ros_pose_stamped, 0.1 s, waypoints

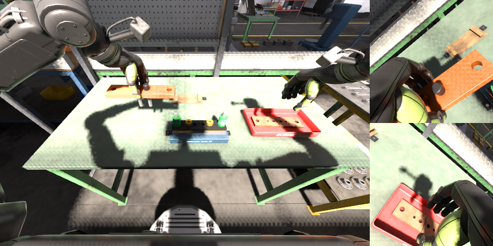R 432 -358 180, 0 -1 -100, 100 -1 0, 44, tips 15 17 125, 22 77 125, 4 76 125, -13 77 122, -27 79 109. L 448 141 214, -1 -6 -100, -100 8 1, 48, tips 16 -17 124, 21 -81 125, 4 -80 125, -12 -78 121, -28 -76 109. Base. Head 0 48. Camera 101 0 437, 67 0 -74, 0 -100 0
right_pose: {position: {x: 0.4321, y: -0.3583, z: 0.1801}, orientation: {x: 0.709, y: 0.705, z: -0.003, w: 0.003}}
right_gripper: {position: 0.0441}
right_thumb: {thumb_x: 0.0154, thumb_y: 0.0173, thumb_z: 0.1246}
right_index: {index_x: 0.0215, index_y: 0.0768, index_z: 0.1252}
right_middle: {middle_x: 0.0042, middle_y: 0.0762, middle_z: 0.1254}
right_ring: {ring_x: -0.0126, ring_y: 0.0772, ring_z: 0.1220}
right_little: {little_x: -0.0272, little_y: 0.0793, little_z: 0.1090}
left_pose: {position: {x: 0.4477, y: 0.1413, z: 0.2136}, orientation: {x: 0.677, y: -0.735, z: 0.019, w: 0.026}}
left_gripper: {position: 0.0477}
left_thumb: {thumb_x: 0.0160, thumb_y: -0.0175, thumb_z: 0.1244}
left_index: {index_x: 0.0214, index_y: -0.0807, index_z: 0.1254}
left_middle: {middle_x: 0.0043, middle_y: -0.0797, middle_z: 0.1251}
left_ring: {ring_x: -0.0120, ring_y: -0.0785, ring_z: 0.1214}
left_little: {little_x: -0.0277, little_y: -0.0761, little_z: 0.1094}
base: {forward: 0.0000, left: 0.0000, turn_left: 0.000}
head: {pan: 0.002, tilt: 0.836}

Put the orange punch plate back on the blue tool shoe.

right_pose: {position: {x: 0.4317, y: -0.3582, z: 0.1808}, orientation: {x: 0.707, y: 0.707, z: 0.000, w: 0.000}}
right_gripper: {position: 0.0443}
right_thumb: {thumb_x: 0.0154, thumb_y: 0.0165, thumb_z: 0.1246}
right_index: {index_x: 0.0215, index_y: 0.0766, index_z: 0.1252}
right_middle: {middle_x: 0.0042, middle_y: 0.0762, middle_z: 0.1253}
right_ring: {ring_x: -0.0126, ring_y: 0.0764, ring_z: 0.1219}
right_little: {little_x: -0.0272, little_y: 0.0794, little_z: 0.1089}
left_pose: {position: {x: 0.4401, y: 0.0415, z: 0.2168}, orientation: {x: 0.680, y: -0.733, z: 0.024, w: 0.024}}
left_gripper: {position: 0.0332}
left_thumb: {thumb_x: 0.0187, thumb_y: -0.0584, thumb_z: 0.1101}
left_index: {index_x: 0.0208, index_y: -0.0571, index_z: 0.1210}
left_middle: {middle_x: 0.0047, middle_y: -0.0661, middle_z: 0.1219}
left_ring: {ring_x: -0.0125, ring_y: -0.0735, ring_z: 0.1206}
left_little: {little_x: -0.0276, little_y: -0.0764, little_z: 0.1094}
base: {forward: 0.0001, left: 0.0000, turn_left: 0.000}
head: {pan: 0.001, tilt: 0.834}
